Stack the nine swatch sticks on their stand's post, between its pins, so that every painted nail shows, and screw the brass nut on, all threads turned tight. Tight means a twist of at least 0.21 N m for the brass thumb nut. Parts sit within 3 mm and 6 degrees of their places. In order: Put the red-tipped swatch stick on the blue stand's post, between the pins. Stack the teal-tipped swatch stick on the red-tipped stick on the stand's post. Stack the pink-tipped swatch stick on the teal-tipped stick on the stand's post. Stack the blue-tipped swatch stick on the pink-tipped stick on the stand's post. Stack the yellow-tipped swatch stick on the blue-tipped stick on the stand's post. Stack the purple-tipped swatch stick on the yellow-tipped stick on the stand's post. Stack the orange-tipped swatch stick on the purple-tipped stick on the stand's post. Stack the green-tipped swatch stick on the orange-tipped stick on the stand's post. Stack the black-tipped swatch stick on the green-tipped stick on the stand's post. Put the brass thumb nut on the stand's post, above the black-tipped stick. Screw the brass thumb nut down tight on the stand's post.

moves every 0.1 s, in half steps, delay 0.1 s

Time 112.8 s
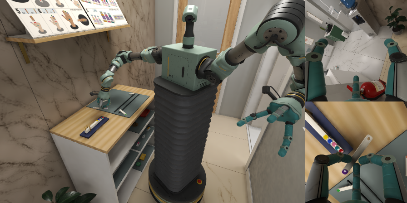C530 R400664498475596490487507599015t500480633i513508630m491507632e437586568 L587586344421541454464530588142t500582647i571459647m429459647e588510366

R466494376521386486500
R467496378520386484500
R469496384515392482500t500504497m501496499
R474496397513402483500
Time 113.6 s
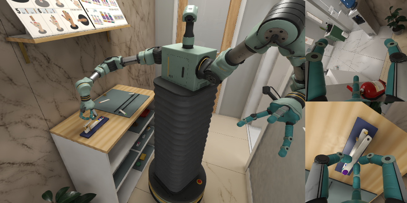C530 R392664465504600493408506539016t500481632i513508630m490507634e425587529 L588587343421541454464530588142t500582647i571459647m429459647e588510366

R500506500501494497500
R501504502
R501502504
hold
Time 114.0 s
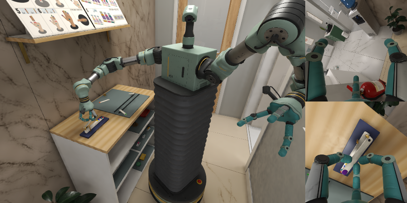C530 R392665465505600494407507537016t500481632i513508630m490507634e424587527 L588586344421541454464530588142t500582647i571459647m429459647e588510366

hold
Rm503495497
hold
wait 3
R501498504
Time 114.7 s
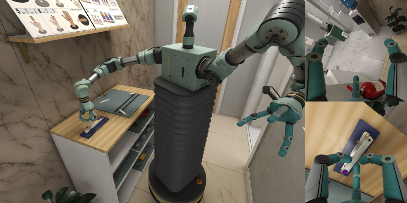C530 R392665465505600494407507537016t500481632i513508630m490507634e425587527 L588586344421541454464530588142t500582647i571459647m429459647e588510366

hold
hold
R501488504
R502480506499500503500
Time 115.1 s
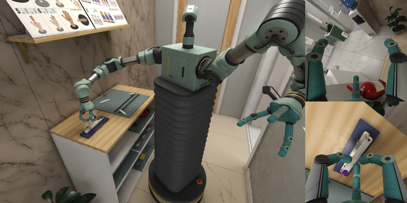C530 R392665465505600494407507537016t500481632i513508630m490507634e425587527 L588586344421541454464530588142t500582647i571459647m429459647e588510366

R506472517496500512500
R512470534492502524500
R522478568489502536500m503494496
R534490600490504542500
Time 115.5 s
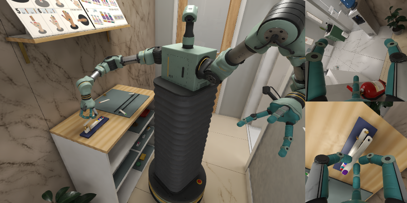C530 R393661470493599491408497538016t500481632i513508630m490507634e426585538 L587587343421541454464530588142t500582647i571459647m429459647e588510366

R543502631493504541500
R548508646498502537500
R547512655504502524500
R547516655511504513500
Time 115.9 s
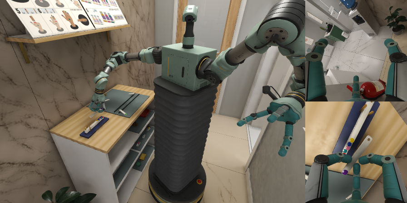C530 R399662494471595489411478540016t500480632i513508630m490507633e434582564 L588586344421541454464530588142t500582647i571459647m429459647e588510366

R545522656516504498500
R543528655516504486500
R539532650514502474500
R535536638511502464500
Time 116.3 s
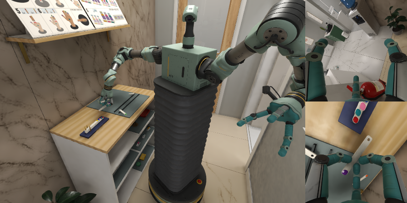C530 R406667521476597498411479540016t500480632i513508630m490507633e445578580 L587586344421541454464530588142t500582647i571459647m429459647e588510366

R529540611507502459500
R520540578502502463500
R511536543499500473500
R505528519498500484500
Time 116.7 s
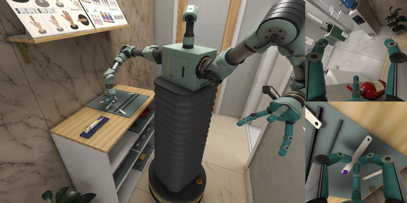C530 R411674536497600500408497540016t500480632i513508630m490507633e448577584 L587586344421541454464530588142t500582647i571459647m429459647e588510366

R502518506
R503510501
R503510501
R503516501
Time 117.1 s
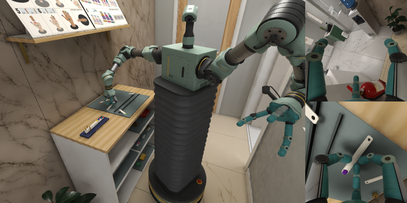C530 R411677537500600500408500540016t500480632i513508630m490507633e447578583 L587586344421541454464530588142t500582647i571459647m429459647e588510366

R503520501
R503522501
R503518501
R502512499t500502499m502496498
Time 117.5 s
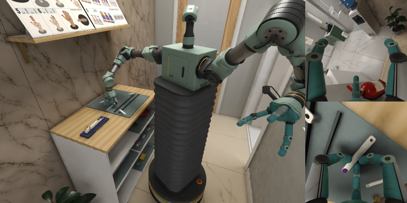C530 R411681537500600500408500540016t500480632i513508630m490507633e446579581 L587586344421541454464530588142t500582647i571459647m429459647e588510366

Rt500501500m501498499
Rt500499500i501500500m499500500
Rt500498500i502501500m498501500
Rt500496499i504502500m496502500
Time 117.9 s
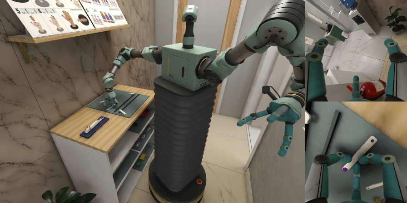C530 R411682537500600500408500540017t500479633i514508630m490507633e446580581 L587586344421541454464530588142t500582647i571459647m429459647e588510366

Rt500495500i505503501m491505500
Rt500498500m491505500
Ri503502502m493503500
Ri502502501
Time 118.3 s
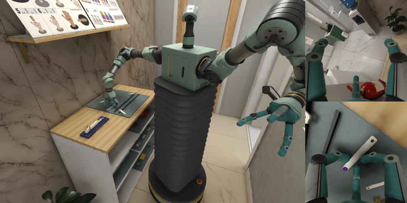C530 R411682537500600500408500540029t500476632i518510631m481512633e446580581 L587586344421541454464530588142t500582647i571459647m429459647e588510366

Rt500501500i502501501
hold
R501492502
R501486502
R503478501
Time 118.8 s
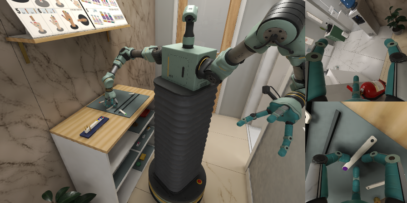C530 R411681537500600500408500540031t500477632i520511632m480512633e446580581 L587586344421541454464530588142t500582647i571459647m429459647e588510366

R502472499
R502472499
R503476501
hold
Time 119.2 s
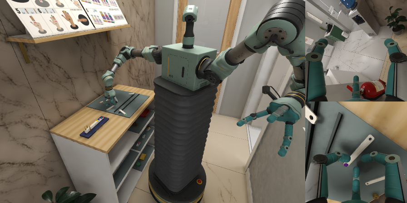C530 R411677537500600500408500540031t500477632i520511632m480512633e447578583 L587586344421541454464530588142t500582647i571459647m429459647e588510366

R503492501
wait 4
R502496499
hold
hold
R500498500
hold
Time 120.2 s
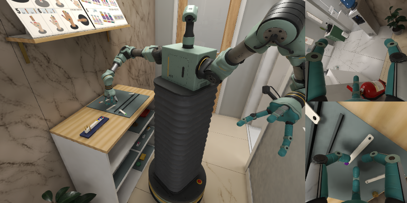C530 R411676537500600500408500540031t500477632i520511632m480512633e447578583 L587586344421541454464530588142t500582647i571459647m429459647e588510366

hold
R502502499500512500500
R502508499500522500500
R501514497501526502500
R502520499501522502500
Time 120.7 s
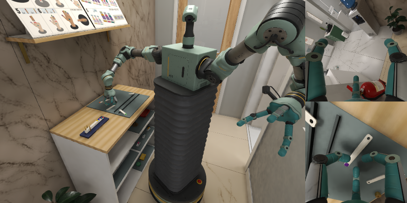C530 R411677537500600500413500549031t500477632i520511632m480512633e446578582 L587586344421541454464530588142t500582647i571459647m429459647e588510366

R502522499500514500500
R503524501
R502518499
R503512501
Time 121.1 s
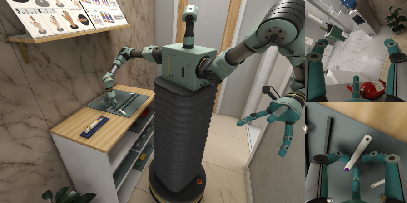C530 R411682536500600500416500554031t500477632i520511632m480512633e445580581 L587586344421541454464530588142t500582647i571459647m429459647e588510366

hold
hold
hold
Rt500505500i496498500m504497500
hold
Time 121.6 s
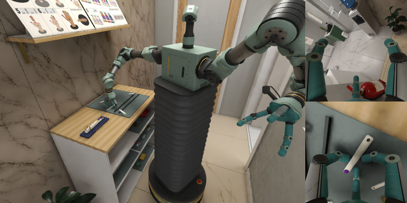C530 R411682536500600500416500554027t500479632i519511632m481511633e445581581 L587586344421541454464530588142t500582647i571459647m429459647e588510366

Rt500505500m504497500
Rt500504500i496498500m505497500
Rt500498500i496498500m502499500
Ri496497500m500500499
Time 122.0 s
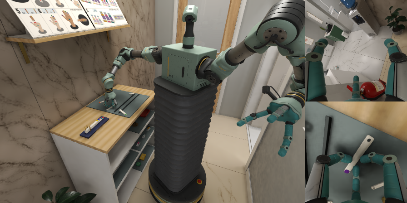C530 R411682536500600500416500554020t500481633i515509633m485509633e445581581 L587586344421541454464530588142t500582647i571459647m429459647e588510366

Ri496497500m499500499
Ri496497500
Rt500502499i499499499m502499499
Rt500504498i497498497m505497497
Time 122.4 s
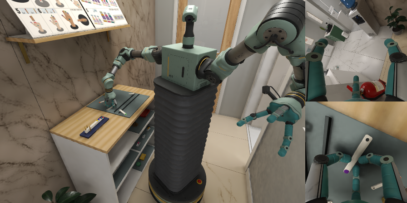C530 R411682536500600500416500554019t500480632i512508633m485509632e445581581 L587586344421541454464530588142t500582647i571459647m429459647e588510366

R503496501m505497498
R503492501
R503482501i499497498
R502472499t500504499i499497499m501498500
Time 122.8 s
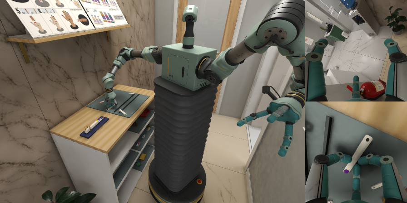C530 R411682537500600500416500554016t500480632i510508631m488508631e446580581 L587586344421541454464530588142t500582647i571459647m429459647e588510366

R500464500m500498500
R502464499
R503468501
R503478501m501498499
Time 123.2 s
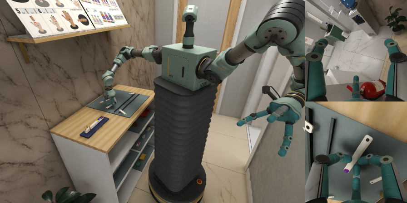C530 R411676536500600500416500554015t500480633i510508631m488508631e447578583 L587586344421541454464530588142t500582647i571459647m429459647e588510366

R501486502
hold
hold
hold
R502490493501500508500
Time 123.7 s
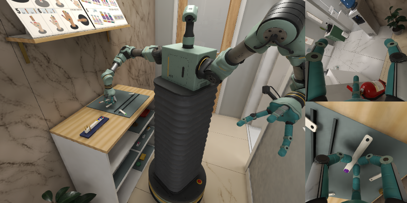C530 R411675536500600500416500554015t500480633i510508631m488508631e447577583 L587586344421541454464530588142t500582647i571459647m429459647e588510366

R500482481502500516500
R493472450502498529500
R484468419500494536500
R472466380496492537500e462520452
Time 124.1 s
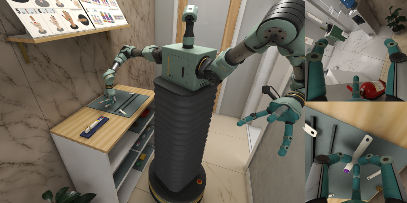C530 R408671527484599501416486552015t500480633i510508631m488508631e447578582 L588586344421541454464530588142t500582647i571459647m429459647e588510366

R466466357494490532500e448526432
R460468342490490520500e437528408
R456472337490488508500
R454476338491488493500
